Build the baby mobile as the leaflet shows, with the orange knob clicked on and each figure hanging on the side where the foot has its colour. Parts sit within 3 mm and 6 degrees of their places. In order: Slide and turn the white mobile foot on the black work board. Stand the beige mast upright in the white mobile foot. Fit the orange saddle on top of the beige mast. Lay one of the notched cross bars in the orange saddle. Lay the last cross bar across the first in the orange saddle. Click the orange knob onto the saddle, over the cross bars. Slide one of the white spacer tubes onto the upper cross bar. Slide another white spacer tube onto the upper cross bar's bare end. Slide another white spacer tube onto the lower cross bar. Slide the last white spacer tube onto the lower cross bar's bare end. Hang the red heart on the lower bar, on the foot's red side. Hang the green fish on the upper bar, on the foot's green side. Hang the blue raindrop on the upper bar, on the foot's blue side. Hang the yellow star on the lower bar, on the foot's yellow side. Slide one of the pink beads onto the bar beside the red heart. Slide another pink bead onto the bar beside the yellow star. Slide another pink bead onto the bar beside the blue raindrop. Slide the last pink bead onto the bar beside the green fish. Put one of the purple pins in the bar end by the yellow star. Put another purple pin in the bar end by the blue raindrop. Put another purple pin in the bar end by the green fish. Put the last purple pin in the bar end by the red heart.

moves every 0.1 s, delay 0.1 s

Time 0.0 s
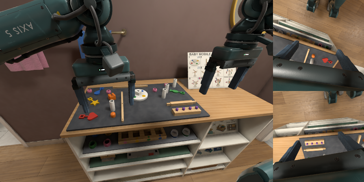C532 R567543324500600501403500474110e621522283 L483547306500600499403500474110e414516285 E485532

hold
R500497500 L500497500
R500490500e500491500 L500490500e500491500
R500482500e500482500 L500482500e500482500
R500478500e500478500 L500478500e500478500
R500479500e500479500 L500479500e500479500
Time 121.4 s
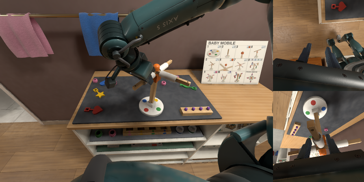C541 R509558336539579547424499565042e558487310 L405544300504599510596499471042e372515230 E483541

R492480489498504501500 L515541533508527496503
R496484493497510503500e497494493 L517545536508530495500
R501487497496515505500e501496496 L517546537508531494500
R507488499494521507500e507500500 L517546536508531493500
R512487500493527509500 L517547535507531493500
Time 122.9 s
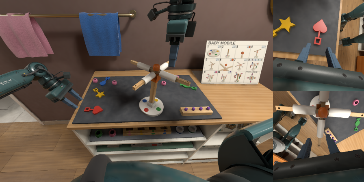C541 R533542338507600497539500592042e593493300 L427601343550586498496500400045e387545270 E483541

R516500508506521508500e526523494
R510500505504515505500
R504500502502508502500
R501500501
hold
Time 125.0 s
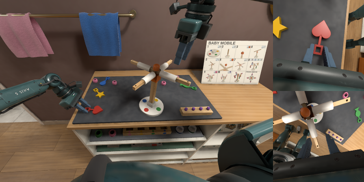C541 R541542341494600506568500573042e605502297 L435614343549587498496500400025e390550272 E483541

hold
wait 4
L501490500
L501480499500501501500
L503477496500506504500
L506479492501511506500
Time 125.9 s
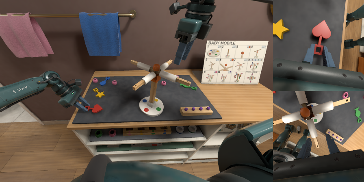C541 R541542341494600506568500573042e605502297 L435611343549587498496500400024e390548272 E483541

L510479488502517510500
L513477485503522514500
L516475484504525515500
L517475484506527516500
L519476485508528516500
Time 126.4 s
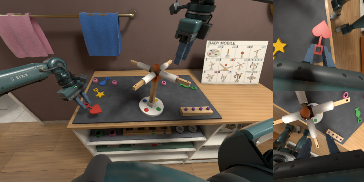C541 R541542341494600506568500573042e605502297 L441597336527596490462501408024e392537275 E483541

L520478487510528515500
L521479489512528513500
L522480490513528512500e509476502
L524482491514527510500
L526483492515526508500
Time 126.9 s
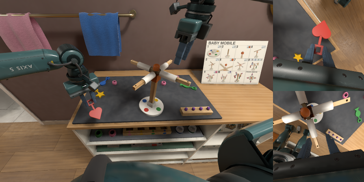C541 R541542341494600506568500573042e605502297 L452585329496600505419500441024e396524277 E483541

L527484493517527507500
L528485494518527506500
L531486494518527504500
L532486494519527502500
L532488494519526499500
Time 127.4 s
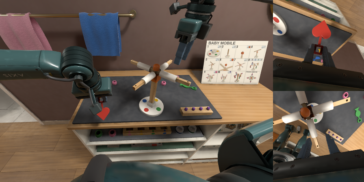C541 R541542341494600506568500573042e605502297 L467577324495591540401500489024e399516277 E483541

L532489494519526497500
L534489493519526495500
L535489492519526494500
L534490491518525492500
L532491491517524491500
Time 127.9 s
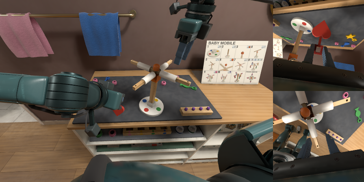C541 R541542341494600506568500573042e605502297 L485571321527570566408500538024e396519275 E483541

L524493492513518492500e491518497
L518495494509513493500e494515498
L509498497505507496500e495509498
Le498503499
L500500500
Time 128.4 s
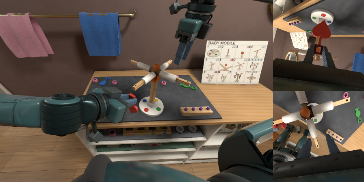C541 R541542341494600506568500573042e605502297 L497567317556550566424500565024e392527274 E483541

hold
hold
hold
L500500501
hold
hold
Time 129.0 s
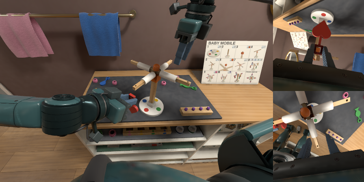C541 R541542341494600506568500573042e605502297 L497567317556550566424500564024e392527274 E483541

hold
L499489503
L499479506
L500482507500501500500
L503489508
L505495509500500499500
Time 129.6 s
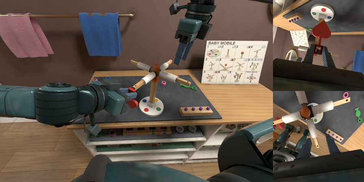C541 R541542341494600506568500573042e605502297 L497561319556550566424500565024e392522273 E483541

L506498508
L504500504
hold
L500500500
hold
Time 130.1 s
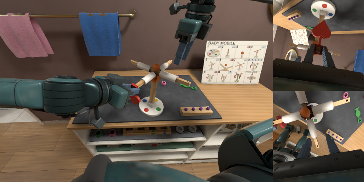C541 R541542341494600506568500573042e605502297 L499560322557550566424501565024e394522274 E483541

L501500501
L505500507
L510500512
L512500514
L513500514
L510500512
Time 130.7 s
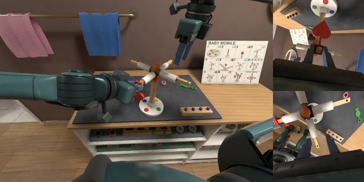C541 R541542341494600506568500573042e605502297 L504560327557550566424501565024e398521278 E483541

L508500509
L504500505
hold
hold
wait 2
L500500500500500500514
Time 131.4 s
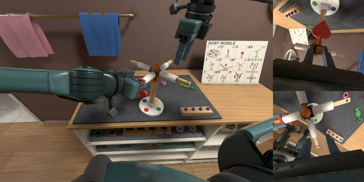C541 R541542341494600506568500573042e605502297 L507560331557550566424501565024e402522280 E483541

L500500500500500500512
hold
hold
hold
hold
R507507506500499500500 L493494492
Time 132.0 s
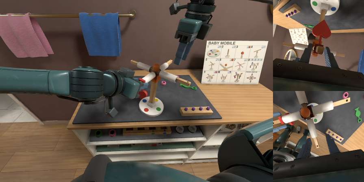C541 R541542341494600506568500573042e605502297 L507560331557550566424501565036e402522280 E483541

R516515512500498500500 L486488484
R524523518499497500500 L483486483499498501500
R529529524499496499500 L481487485499496501500
R533533528500495499500 L476490488497491502500e489483483
R533533528500495499500e508523503 L469492491495485503500e492480483
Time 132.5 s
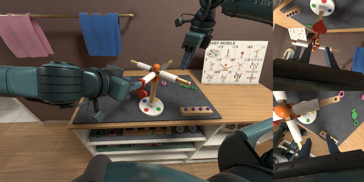C541 R552553351495600504564500577042e609509298 L498554323553551568421501561036e395517274 E483541

R534533527499496499500 L460490491493479504500e492478481
R535534528499496499500e504519505 L452488491491473504500e495475480
R534534529500495499500e502519506 L452489491490470503500e499475482
R534535529500495499500 L453490490490469503500e503477485
R533533528500496499500 L456491491489468502500e504480489
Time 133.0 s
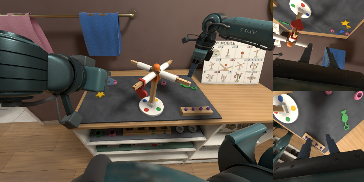C541 R572572366496600502556501583042e612520300 L474548318515565575402501519036e392505263 E483541

R534533528500496498500 L458491491489468500500e505483491
R534534529500495498500 L461492491489468499500e505486493
R533534529500495499500 L463492491490468498500e505489494
R532533528500496499500 L466493491490468496500e504491495
R530530526501496499500 L468494491491468495500
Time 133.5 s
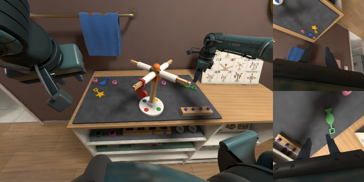C541 R591591382499600500549501587042e606526307 L452543313476578557408501460036e394496258 E483541

R523523521501497499500 L470495492491468494500
R515516515501498499500 L472495492492469494500
R507508509 L474495491494469493500e500493492
L476496491495469492500e501489487
L477496492495469492500e501489486
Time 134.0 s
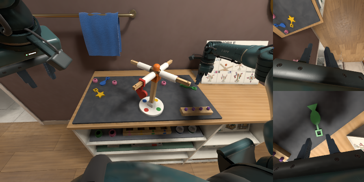C541 R601601390500600500545500589042e598533315 L437540308461589525448501415036e394494255 E483541

R500500500500500500500 L478497493496469491500e499492487
L480498493498469491500e495497489
R499500500 L480498493499468491500e491503490
L481498494500469491500e489506490
L482499495502469491500e488506488
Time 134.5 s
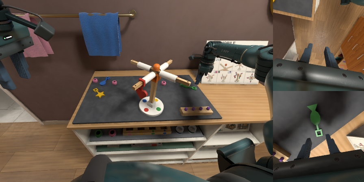C541 R601601390500600500545500589042e598533316 L425539304472596498507500400036e392491249 E483541

L483500495503469491500e488506486
L483501495503469491500e487507484
L483502495504469492500
L483502495506469493500
L483502495507469493500
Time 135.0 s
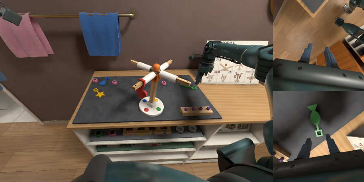C541 R601601390500600500545500589042e598533316 L416539301491599494562500422036e385495241 E483541

L482503495507469494500
L482505494507469495500
L483506494507471496500
L486505495506478498500
L489503497504484499500
